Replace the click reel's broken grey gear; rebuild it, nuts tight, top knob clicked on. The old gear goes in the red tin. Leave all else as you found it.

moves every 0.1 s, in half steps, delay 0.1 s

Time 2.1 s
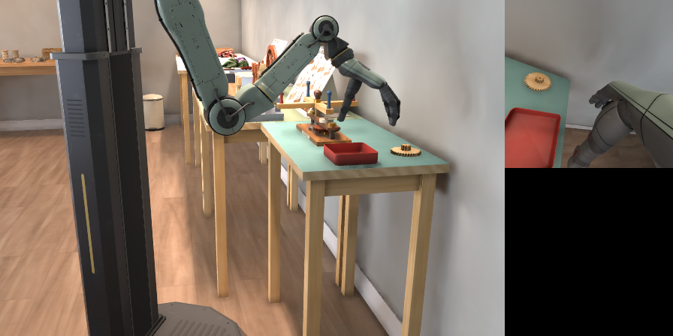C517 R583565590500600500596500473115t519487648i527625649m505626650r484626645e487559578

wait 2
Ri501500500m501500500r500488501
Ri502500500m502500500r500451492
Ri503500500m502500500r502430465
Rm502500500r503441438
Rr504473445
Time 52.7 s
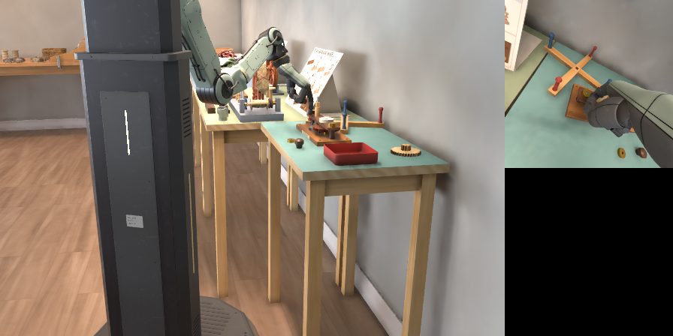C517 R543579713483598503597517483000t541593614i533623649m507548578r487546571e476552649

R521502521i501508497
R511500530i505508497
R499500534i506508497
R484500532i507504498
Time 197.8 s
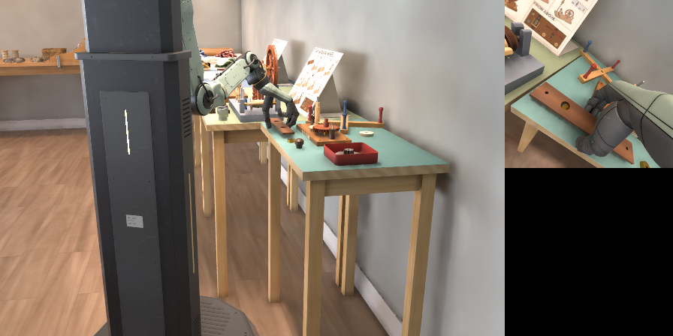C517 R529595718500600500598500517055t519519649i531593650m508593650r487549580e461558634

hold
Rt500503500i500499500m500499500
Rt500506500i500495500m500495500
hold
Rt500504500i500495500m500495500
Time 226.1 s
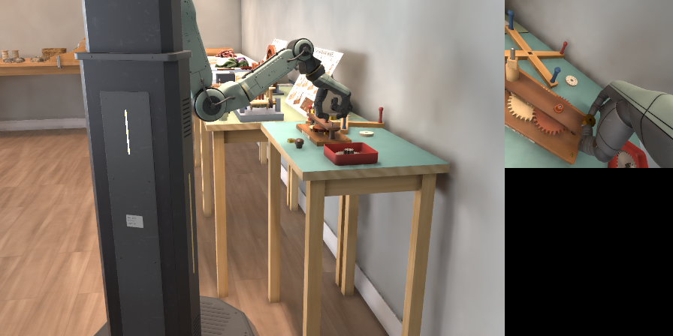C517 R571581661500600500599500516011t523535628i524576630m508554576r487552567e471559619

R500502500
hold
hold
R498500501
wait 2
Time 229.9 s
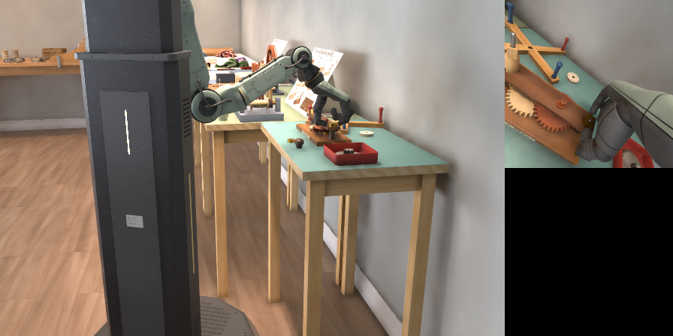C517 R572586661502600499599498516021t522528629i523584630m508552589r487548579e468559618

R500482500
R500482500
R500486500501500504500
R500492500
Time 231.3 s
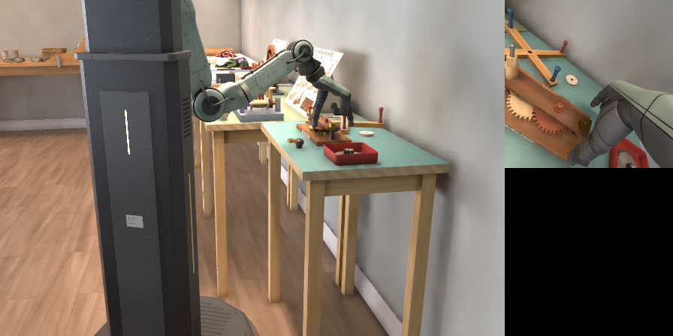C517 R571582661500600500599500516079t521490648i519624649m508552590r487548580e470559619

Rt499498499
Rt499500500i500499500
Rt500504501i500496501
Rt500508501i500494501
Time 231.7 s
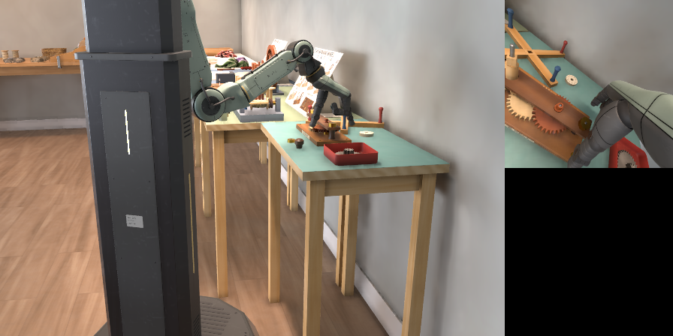C517 R571582661500600500599500516079t519488648i519621650m508552590r487548580e470559619

Rt500510501i500494500
Rt500510500i500494499
Rt500510500
Rt500510500
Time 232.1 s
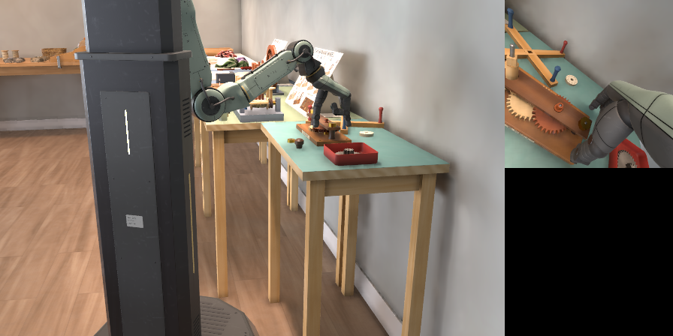C517 R571582661500600500599500516059t520502649i520608651m508552590r487548580e470559619

Rt500511500i500498499
Rt500510500i500494500
Rt500510500i500491500
Rt500509500i500490500
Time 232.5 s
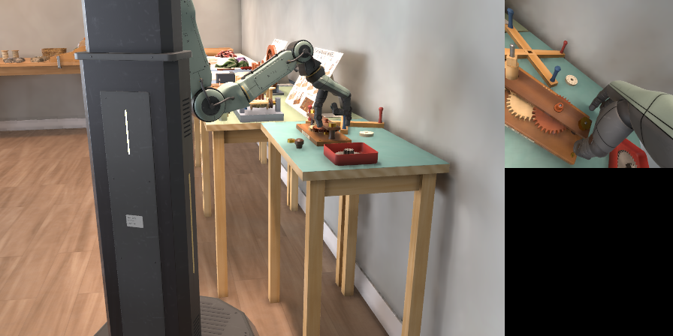C517 R571582661500600500599500516046t520513649i520605650m508552590r487548580e470559619

Rt500509500i500490500
Rt500508500i500490500
Rt500508500i500489500
Rt500502500i500494500
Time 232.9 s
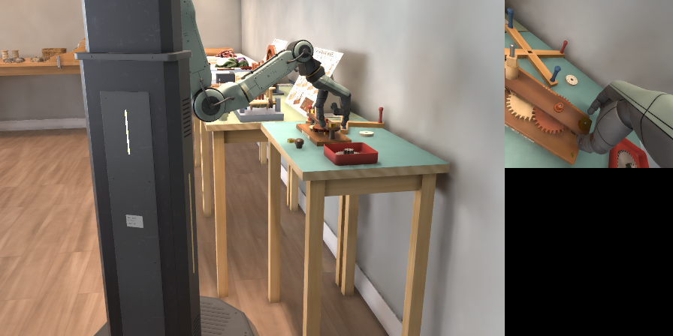C517 R571582661500600500599500516029t520524649i520592650m508552590r487548580e470559619

Rt500503500i500495500
Rt500503499i500495499m500500499r500500499
Rt501507498i501491498m500500496r500500497
Rt500501500i500498500m500500501r500501500
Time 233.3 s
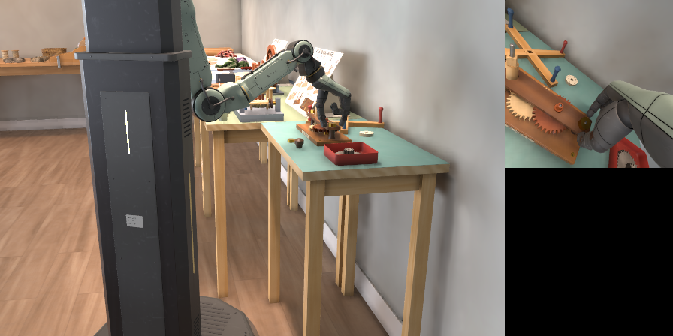C517 R571582661500600500599500516021t520528649i520584650m508552589r487548579e470559619

Ri499502501m500500502r500500501
Rt499497501i499504501
hold
hold
hold
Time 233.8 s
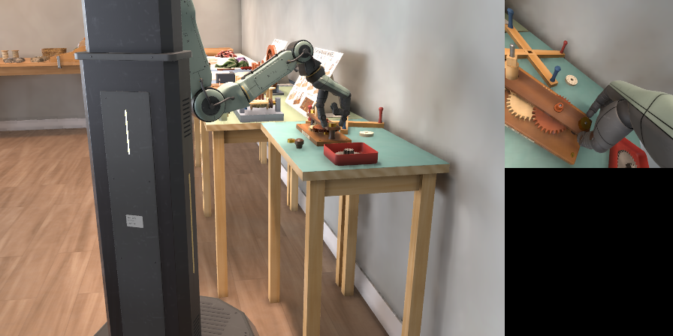C517 R571582661500600500599500516022t519528649i520585650m508552590r487548580e470559619

hold
R500496500
R500488500498500501500
R501484502496500499500
R501482502491500498500
R499484504485500498500
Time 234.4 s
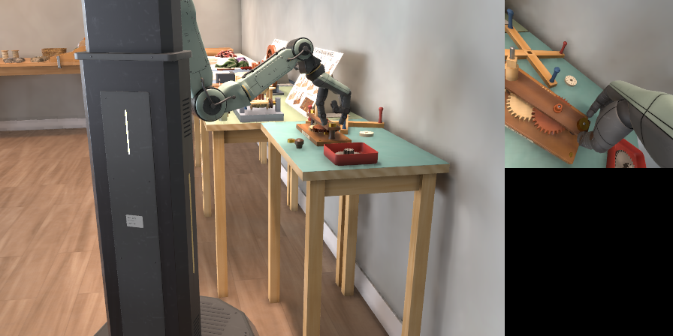C517 R571580661500600498599500516022t519528649i520585650m508552590r487548580e471559619

R500488506476502497500
R498492509467502495500
R499492511465500495500
R499494511465500495500
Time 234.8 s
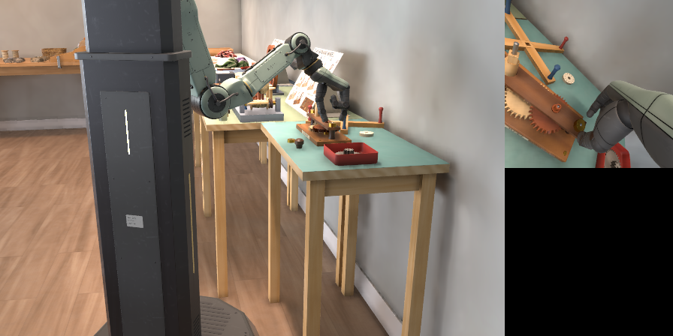C517 R571577661503598481599500515022t519528649i520585650m508552590r487548580e474557624

R498496509465500495500
R498494509465500495500
R498494509465500494500
R498496509465502494500
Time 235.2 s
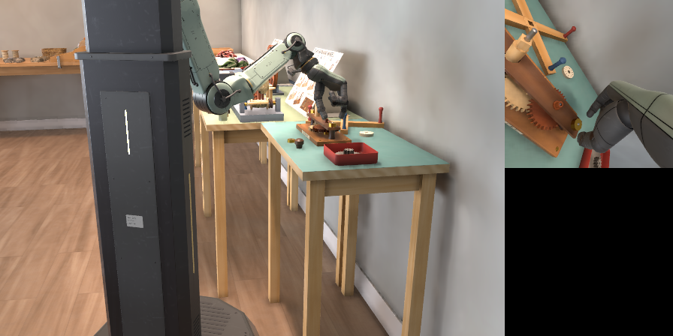C517 R571575662507588453599500515022t519528649i520585650m508552590r487548580e476555632

R496498509465502495500
R498496507470500496500
R499496504479500498500
R499500502487500499500
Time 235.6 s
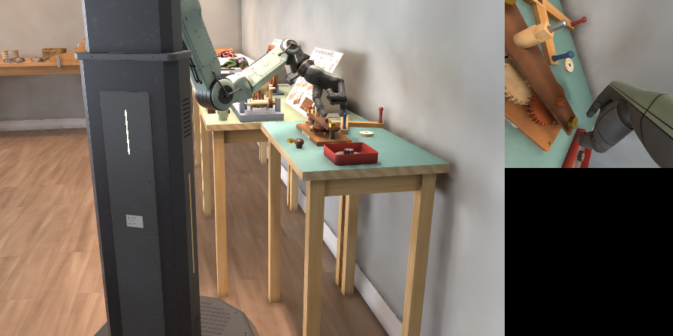C517 R571574663509574433599500514022t519528649i520585650m508552590r487548580e477553637

R501500502494500500500
R500500500498500499500
R500500500
hold
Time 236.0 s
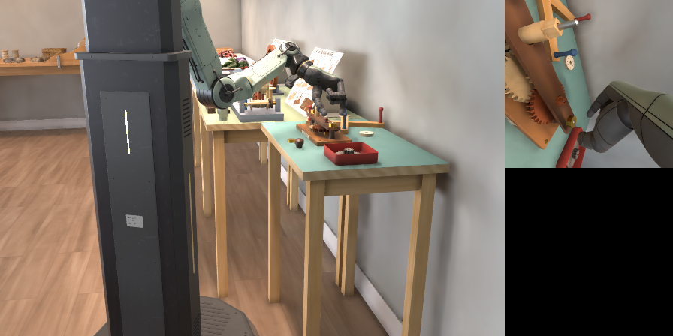C517 R571574663510571430599500514022t519528649i520585650m508552590r487548580e477553638

hold
R500502500
R500510500
R500520500
R500528500
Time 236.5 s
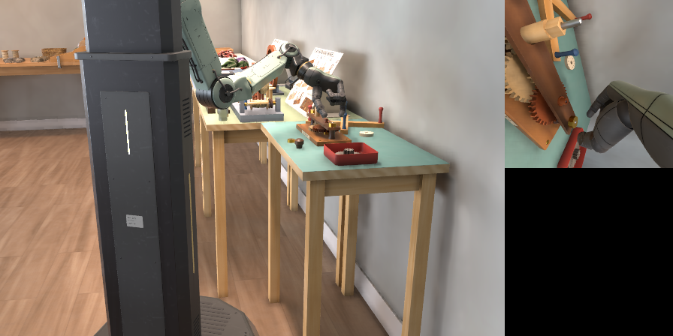C517 R571576663510571430599500514022t519528649i520585650m508552590r487548580e477553637

R501532502
R500526500
R500518500
R500510500
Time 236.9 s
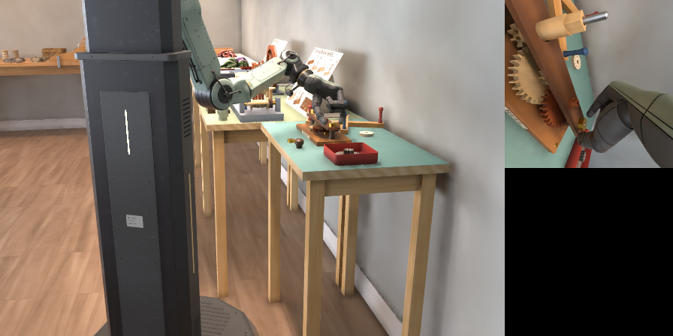C517 R571582663510571430599500514022t519528649i520585650m508552590r487548580e476554637

hold
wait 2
Rt500505500i500495500
Rt500506500i500494500
Rt500506500i501494500
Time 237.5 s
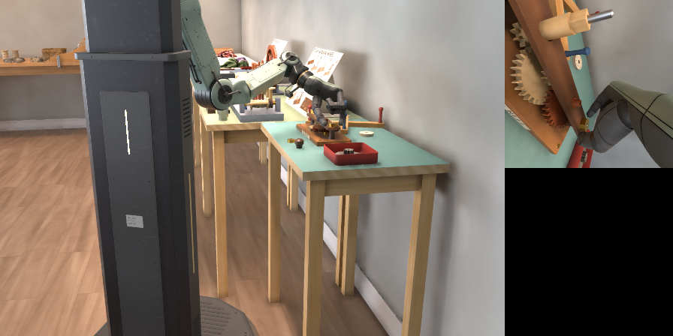C517 R571582663510571430599500514020t519529649i520584650m508552590r487548580e476554637

Rt500505500i501494500
Rt500505500i501494500
Rt500499500i500494500
Rt500504499i500495499m500500499
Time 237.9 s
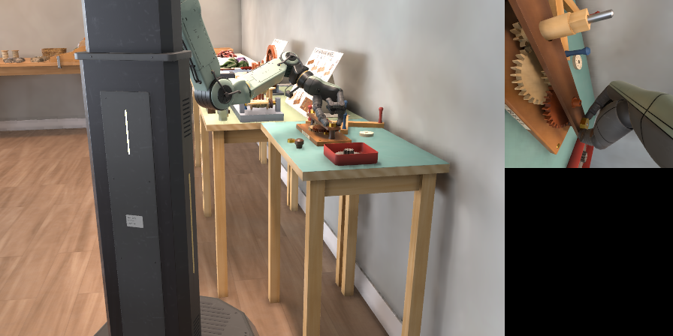C517 R571582663510571430599500514012t519534649i521577651m508552590r487548580e476554637

Rt501510497i501490497m500500497r500501497
Rt502517495i503486495m500499496r500500496
Rt502517495m500500496
Rt501517495i502484495m500500496r500500497
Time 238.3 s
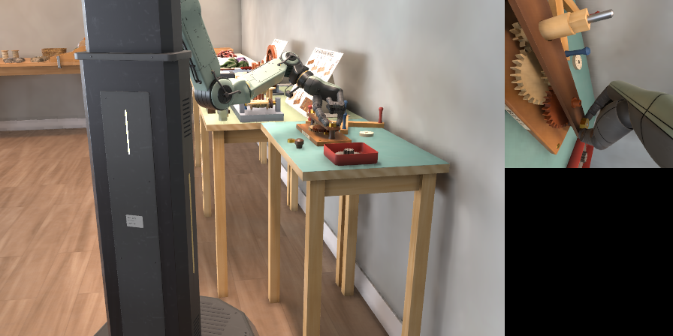C517 R571582663510571430599500514009t520535648i521576650m508552586r487548576e476554637

Rt501516496m500500496r500500497
Rm500500496r500500497
Rt502516496m500500496r500501497
Rm500500496r500501497
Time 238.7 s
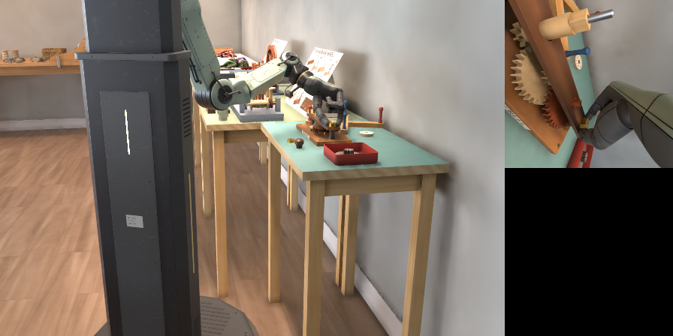C517 R571582663510571430599500514010t519535649i521576650m508552581r487549572e476554637

R500498500
R500496500m500501497r500501497
R500492500
R500490500
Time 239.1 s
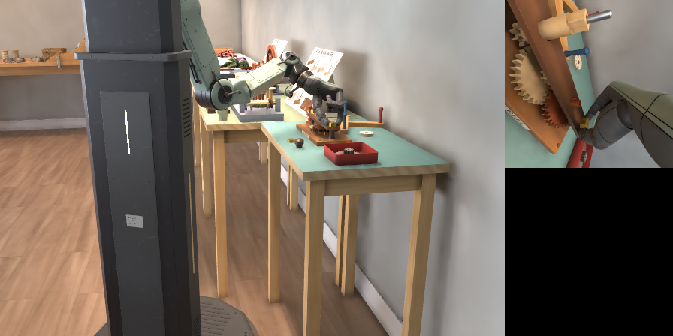C517 R571581663510571430599500514010t519535649i521576650m508553577r487550569e476554637

R500492500m500501499r500502498
R500494500
R500496500
hold
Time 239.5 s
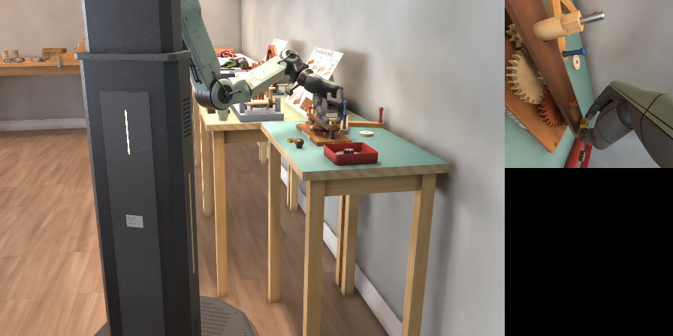C517 R571580663510571430599500514010t519535649i521576650m508554576r487552567e476554637

R500498500
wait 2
R500494500
R500488500
R500482500
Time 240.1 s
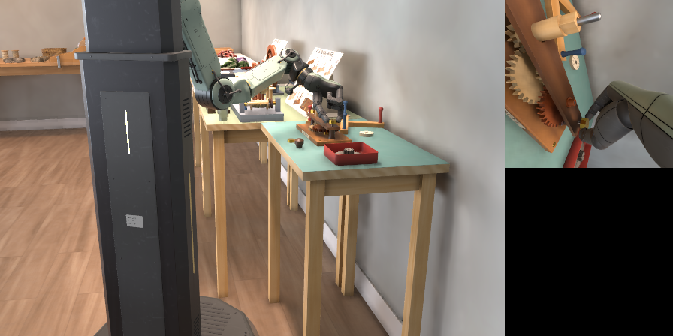C517 R571579663510571430599500514010t519535649i521576650m508554576r487552567e476553637

R500478500
R508478498509502502500
R517478493520502503500
R525482486528500504500
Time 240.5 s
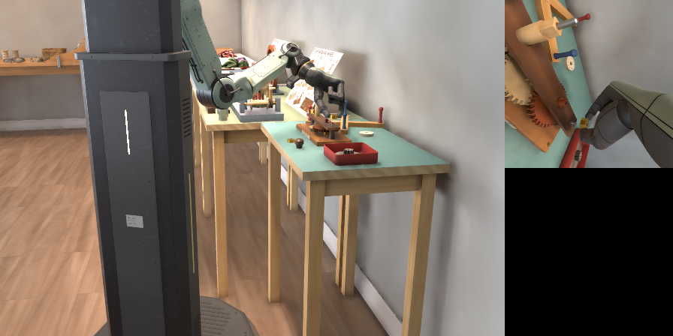C517 R572575663509574434599500513010t519535649i521576650m508554576r487552567e477553637

R533488484533500505500
R538496481535500505500
R540504480537498504500
R539506478537498504500
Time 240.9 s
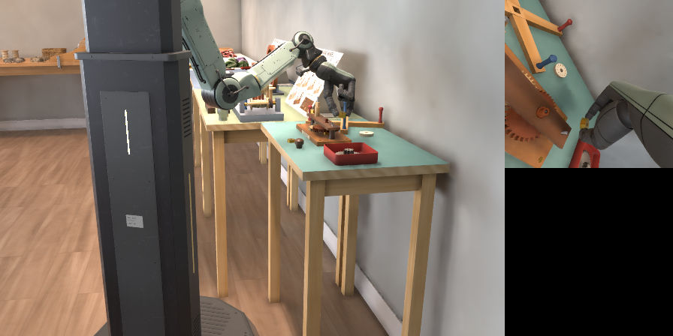C517 R580574660506589454599501514010t519535649i521576650m508554576r487552567e481553633

R538506479537500504500
R539506478537500504500
R539508478535500505500
R539508478535500505500
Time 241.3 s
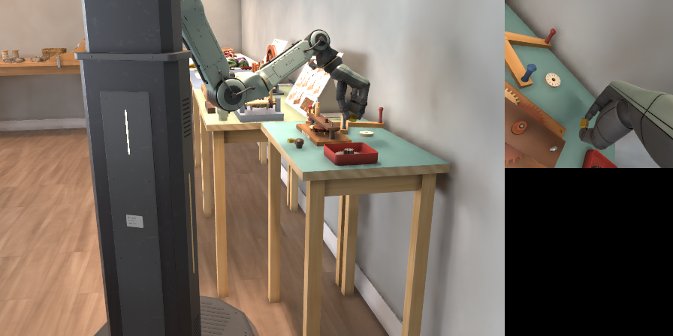C517 R588576657502598480599501514010t519536649i521575650m508554576r487552567e486553627

R539510478537498504500
R539510478537498504500
R539508478537500504500
R539508478537500504500
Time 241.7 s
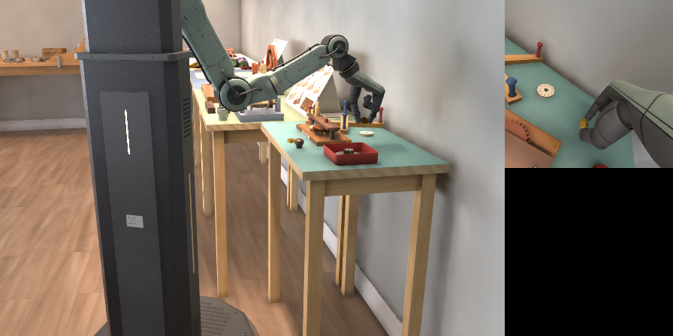C517 R598578653498599511599501515010t519536649i521575650m508554576r487552567e492551619

R538512479537500504500
R539512478535500505500
R539512478535500505500
R538516479537500506500
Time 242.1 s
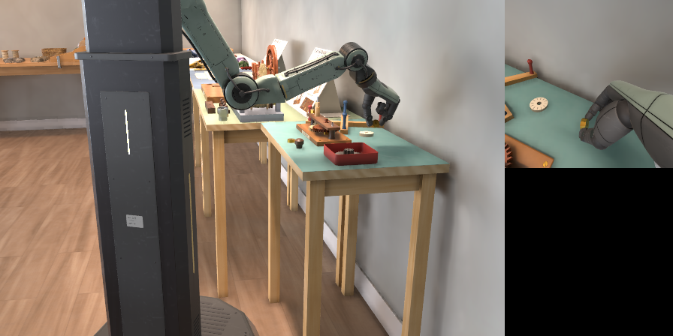C517 R606580650494594533599500516010t519536649i521575650m508554576r487552567e496549614

R538522481537500504500
R534534482535500505500
R531542485533500505500
R525546486528502504500
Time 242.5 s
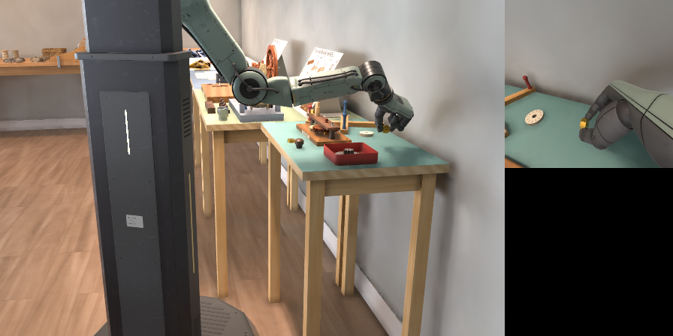C517 R615586647489579560599501517010t519536649i521575650m508554576r487552567e506543606

R518548491521502502500
R511540495515502502500
R505526496509502502500
R500520500
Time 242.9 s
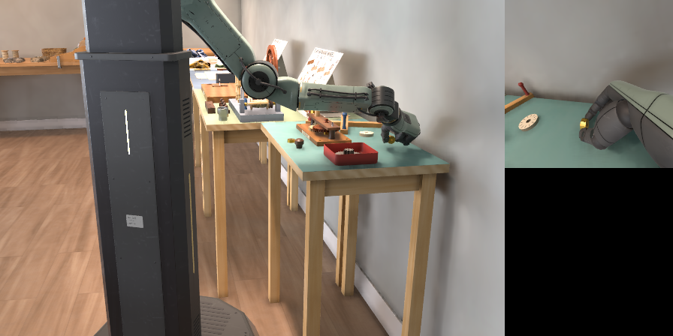C517 R618593645488571569599501516010t519536649i521575650m508554576r487552567e510540604

R500516500
R500512500
hold
hold
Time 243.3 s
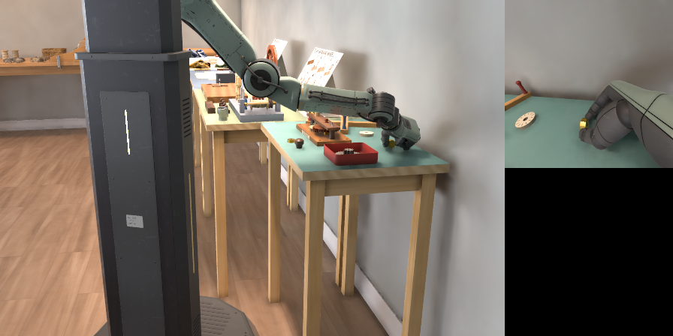C517 R618596645489571570599500516010t519536649i521575650m508554576r487552567e512539603

hold
hold
Rt502510498i502491498
Rt500502500i500498500
Rt500499500i500501500
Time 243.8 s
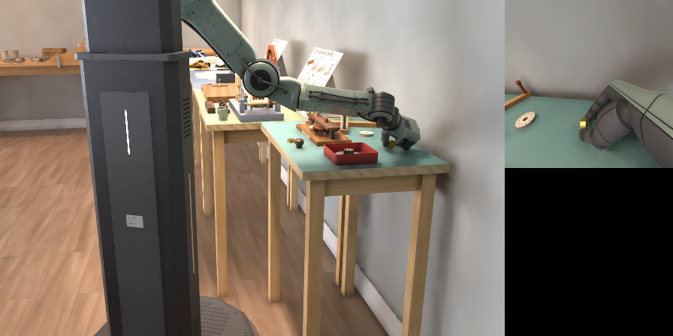C517 R618596645489571570599500516010t519535649i521576650m508554576r487552567e512539603

hold
Rt500499500
Rt500499500i500501500
Rt500496500i499504500
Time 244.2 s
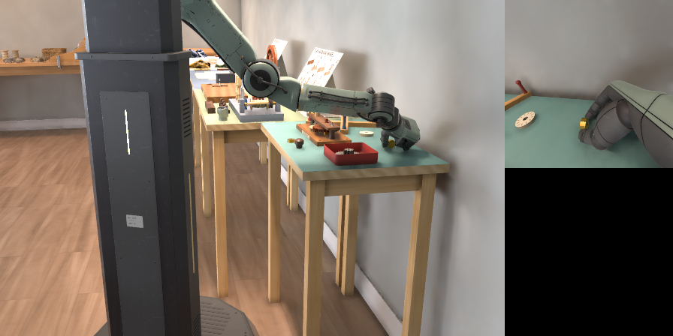C517 R618597645488571570599501516013t519533649i521577650m508554576r487552567e512539603

Rt500492499i498509499m500501504r500498505
Rt500493500i499508500m500498508r500496508
Rt500496500m500499505r500497509
Ri500501500m500499507r500499507
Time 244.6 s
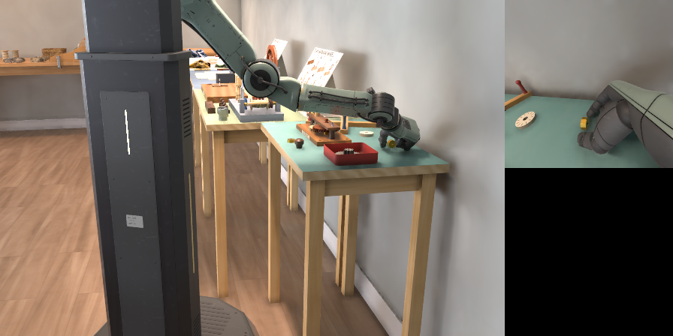C517 R618597645488571570599501516024t519526649i520586650m508553582r487549573e512539603

Rm499500506r500500505
Rm499500506
hold
hold
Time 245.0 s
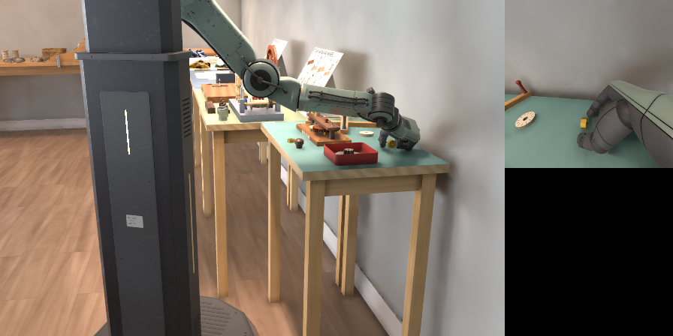C517 R618597645488571570599501516024t519526649i520586650m508553589r487549579e512539603

R500498500m500500501
R499496502498498499500
R499496502487498498500
R499496504476500497500
R498494509469500494500
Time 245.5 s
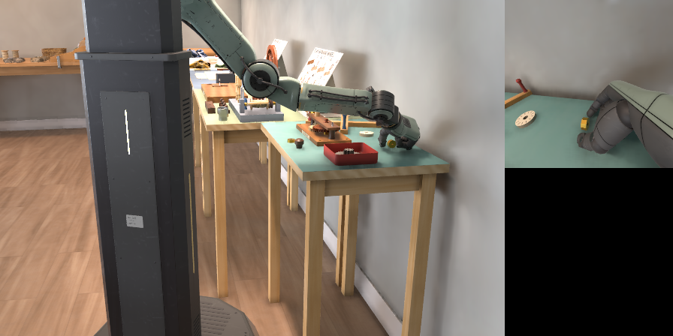C517 R618596645489574567599500517024t519526649i520586650m508552589r487549579e511539604

R498492509467498493500
R498494509465498494500
R500494508463498494500
R498494509463498494500
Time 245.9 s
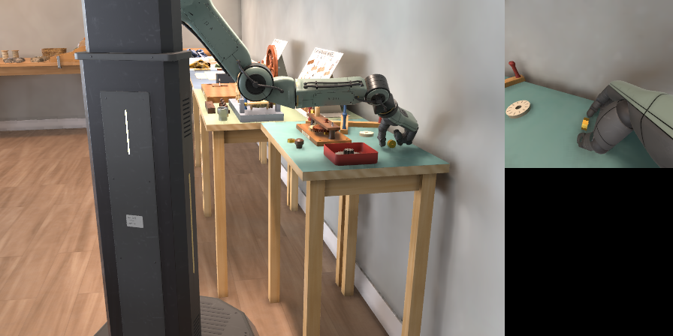C517 R618595646492588546599500517024t519526649i520586650m508552589r487549579e507542609

R498494509465498494500
R496496509465498494500
R498496509463498494500
R499498511463498494500
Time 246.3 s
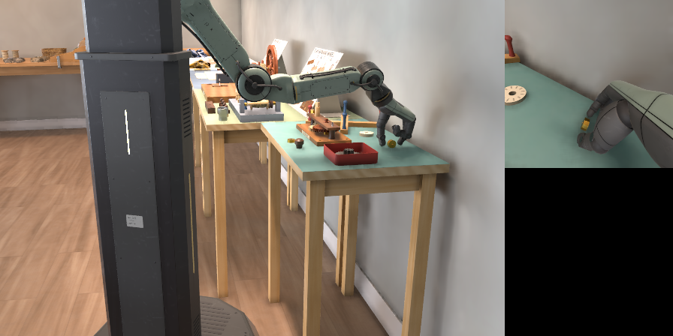C517 R617595647497598517598500518024t519526649i520586650m508552589r487549579e505544616

R499498511462498492500
R499500511464498492500
R498500509465498494500
R498502509463498494500
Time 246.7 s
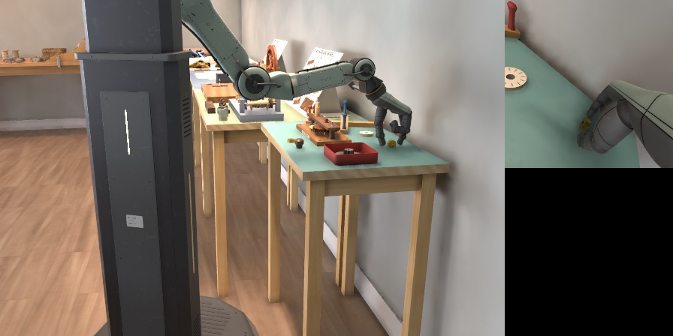C517 R617595648502599490598500520024t519526649i520586650m508552589r487549579e504543623

R496504509462498492500
R496506509464498492500
R496506509465500494500
R499504511464500492500
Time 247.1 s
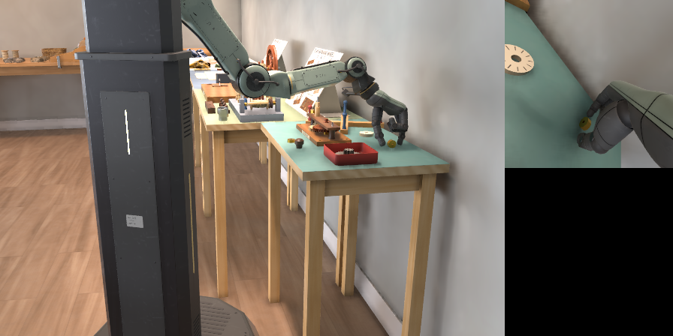C517 R617595648507594466598500521024t519526649i520586650m508552589r487549579e503543628

R498506509464498492500
R498506509464498492500
R498504509467498493500
R496506507474498495500
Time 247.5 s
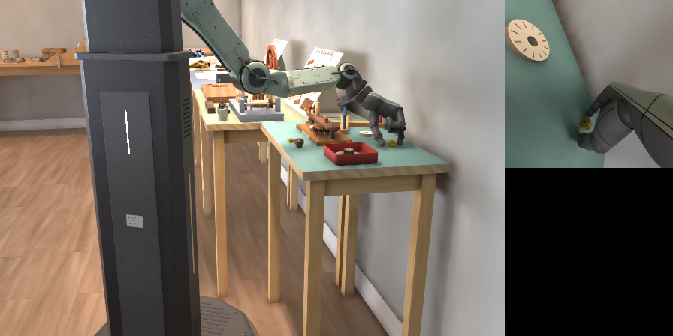C517 R617596649513581442598500521024t519526649i520586650m508552589r487549579e504541635

R497504503482498497500
R500500500491500498500
R500500500
hold
